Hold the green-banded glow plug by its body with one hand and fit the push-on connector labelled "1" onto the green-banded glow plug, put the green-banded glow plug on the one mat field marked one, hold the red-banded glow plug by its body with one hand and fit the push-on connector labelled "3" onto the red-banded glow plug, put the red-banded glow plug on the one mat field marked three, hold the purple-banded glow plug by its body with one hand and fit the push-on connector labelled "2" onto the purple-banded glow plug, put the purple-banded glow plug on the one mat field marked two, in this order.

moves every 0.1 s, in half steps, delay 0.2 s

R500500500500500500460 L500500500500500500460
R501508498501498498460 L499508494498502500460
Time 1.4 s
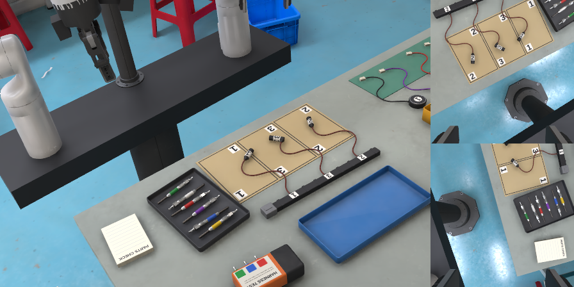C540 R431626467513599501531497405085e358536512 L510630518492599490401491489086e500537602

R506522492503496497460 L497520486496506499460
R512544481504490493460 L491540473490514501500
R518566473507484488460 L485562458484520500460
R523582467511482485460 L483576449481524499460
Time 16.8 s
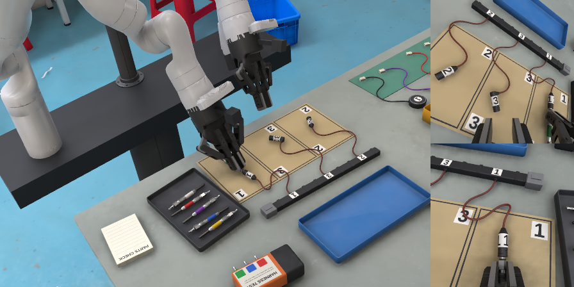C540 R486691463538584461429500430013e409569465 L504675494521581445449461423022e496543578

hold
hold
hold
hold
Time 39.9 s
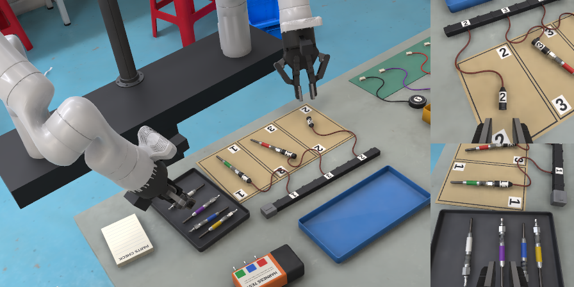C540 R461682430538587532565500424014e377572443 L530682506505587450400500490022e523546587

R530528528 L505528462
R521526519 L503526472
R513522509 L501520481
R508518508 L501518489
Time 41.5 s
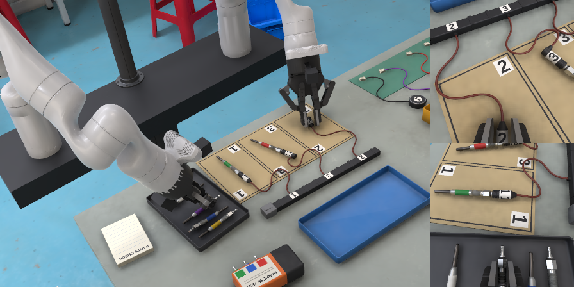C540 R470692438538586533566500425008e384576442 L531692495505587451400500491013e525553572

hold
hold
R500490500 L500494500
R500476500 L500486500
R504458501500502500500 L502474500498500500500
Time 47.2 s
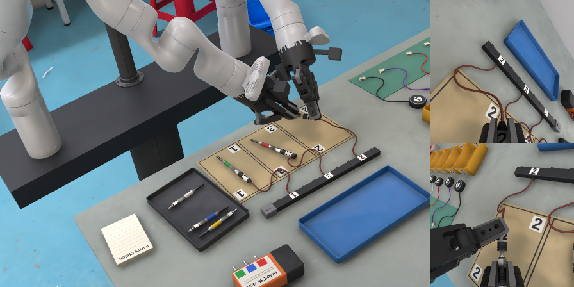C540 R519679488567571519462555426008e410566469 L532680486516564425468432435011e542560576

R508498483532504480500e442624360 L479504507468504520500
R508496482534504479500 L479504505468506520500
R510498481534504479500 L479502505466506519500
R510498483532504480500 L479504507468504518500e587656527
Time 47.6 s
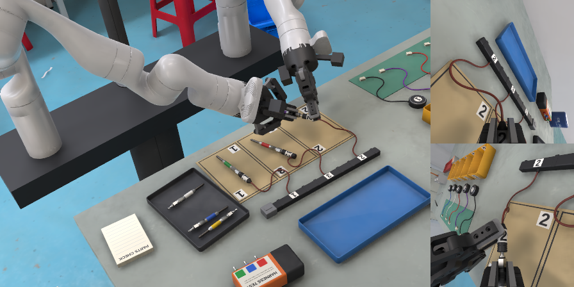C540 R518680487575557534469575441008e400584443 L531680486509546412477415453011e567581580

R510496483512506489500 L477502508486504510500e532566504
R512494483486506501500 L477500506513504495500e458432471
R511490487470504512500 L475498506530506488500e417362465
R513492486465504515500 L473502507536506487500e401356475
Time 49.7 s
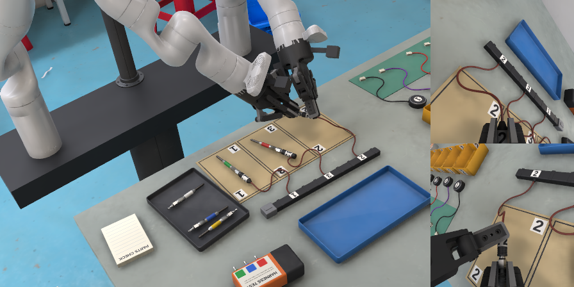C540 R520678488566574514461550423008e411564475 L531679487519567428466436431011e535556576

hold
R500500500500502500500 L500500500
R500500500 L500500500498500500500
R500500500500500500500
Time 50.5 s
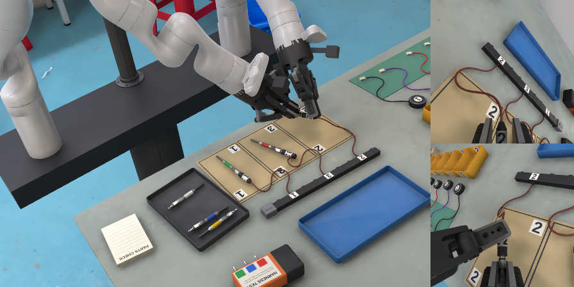C540 R520678488568572512461550422008e410565471 L531679486519566427465436432022e535556575

R502502501498500500500 L499472529501502498500
R507506502493500504500 L503466538503504495500
R512510507485500508500 L516472539504504493500
R517514510482500509500 L527482532506506490500
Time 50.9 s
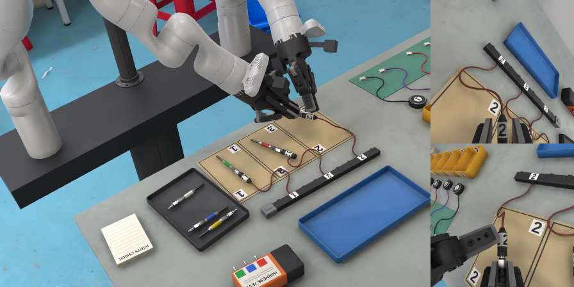C540 R520679488568572512461549422008e410565471 L531676490519566428464436432022e532553580

R519514510478500510500 L532484527505508488500
R518512508476502510500e546494625 L531486523505508488500
R519512510476502510500e541502624 L531488523505508488500
R520516507474502511500 L533488523505508488500
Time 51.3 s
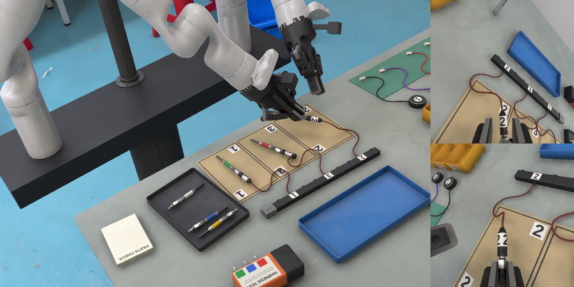C540 R523682489563577503459537417008e419562491 L535671497521567429456442432022e528547590

R522516513474500513500 L535488526507508488500
R523518509472502513500e540536632 L535486526507510486500
R521520511474502511500e536542617 L538486528507510486500
R521522509476500510500e534550609 L538486528509510485500
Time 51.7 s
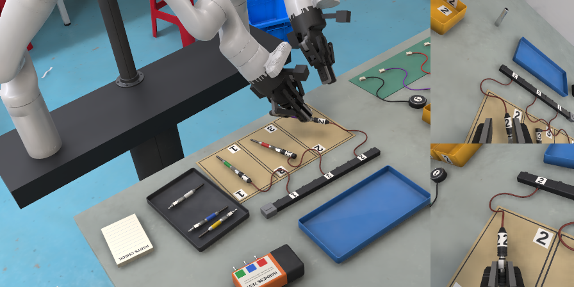C540 R527685491557581489457518412008e428565517 L543668503523569431447449432022e526545597

R515522509483500506500e523542577 L532486521505506488500
R507520502 L520492514502504493500
R500518502498500500500 L508496506501502496500
R500510500498500500516
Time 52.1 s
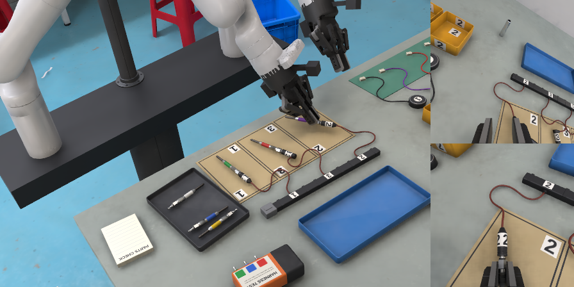C540 R532689493551582476456501410008e435573537 L551665509525570433437459434022e524543604

R498506500
hold
hold
hold
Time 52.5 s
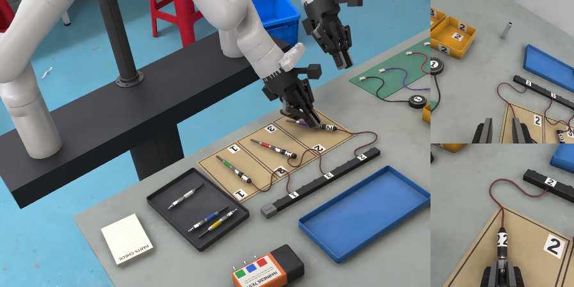C540 R532691493551582474455500410009e436575539 L552664509526569433436460434022e524542605

hold
hold
hold
hold
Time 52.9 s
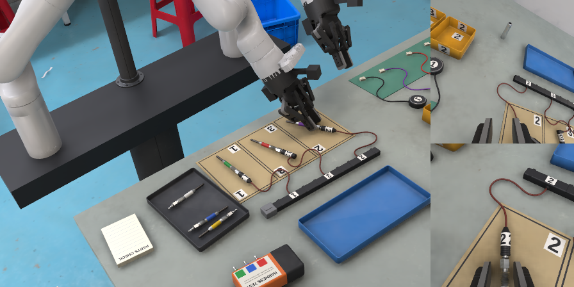C540 R532692494551582474455500410024e436575539 L552664509526569433436460434022e524542605

hold
hold
R498492500
R496484501
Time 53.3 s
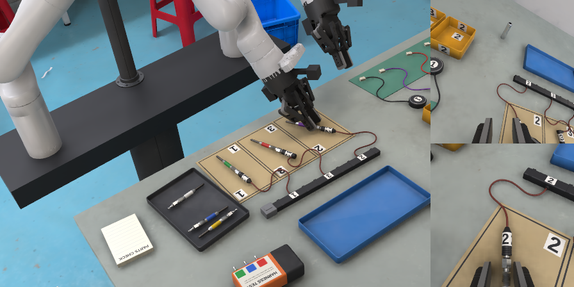C540 R532692494551582474455500410024e436575539 L552664509526569433436460434022e524542605

R489468505500498498500
R479460505499494496500
R467452506498490492500 L500500500
R452454504497484488500
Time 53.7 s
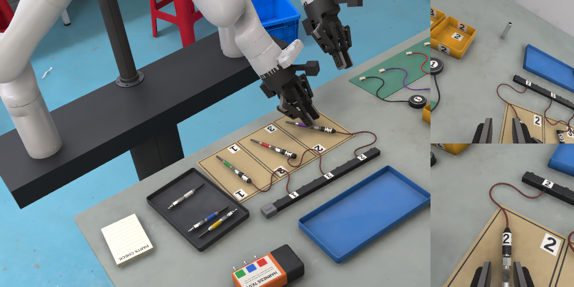C540 R530688494551582474456500410024e434573539 L552664509526569433436460434022e524542605

R442454506496480484500
R439454505496478483500
R440456507496478483500
R443458504496480483500
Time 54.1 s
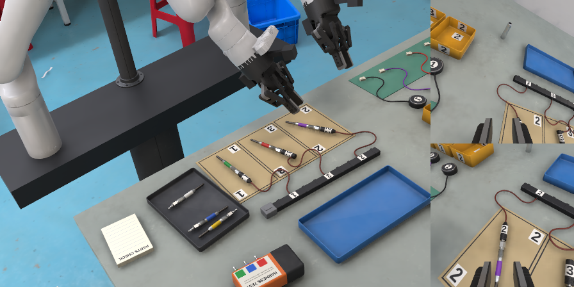C540 R520678495561576479466500406024e421559529 L552664509526569433436460434022e524542605

R458468506499482486500
R472480505500488492500
R488490501501494496500
R496498501
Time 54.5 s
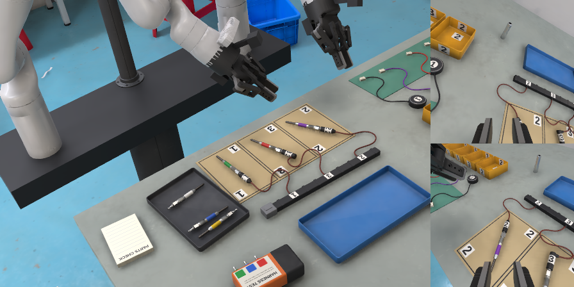C540 R508669496573567486481500402024e407549510 L552664509526569433436460434022e524542605

hold
R500502502
hold
hold
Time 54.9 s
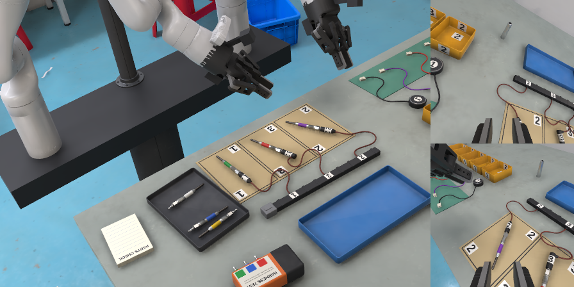C540 R506667497574566488484501401024e405548507 L551664509526569433436460434022e524542604

hold
hold
hold
hold
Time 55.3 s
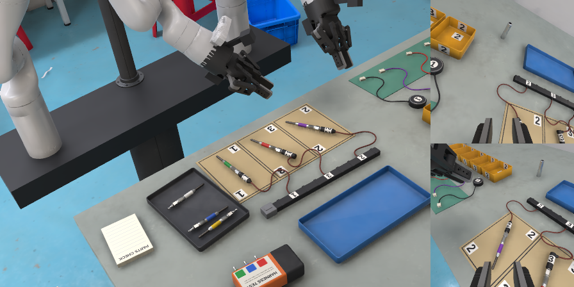C540 R506668497574566488484501401024e405549507 L552664509526569433436460434022e524542604

hold
hold
hold
hold
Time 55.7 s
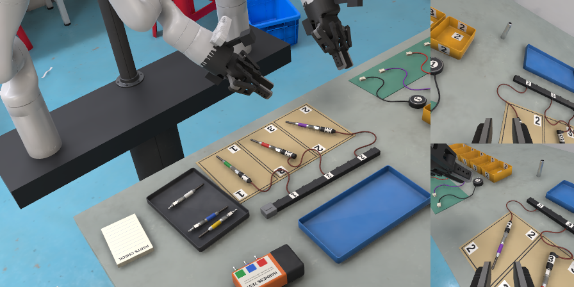C540 R506668497574566488484501401024e405549507 L552664509526569433436460434022e524542605

done
